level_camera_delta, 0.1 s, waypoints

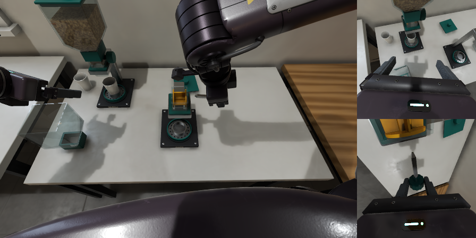R 127 365 315, 33 91 26, 2 -29 96, 40. L -330 321 306, 21 77 60, 95 0 -33, 110. Base. Camera 587, 0 84 54, 100 0 0

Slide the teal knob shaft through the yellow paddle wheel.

R489499498498499490491 L500500500501501499500 B500500500
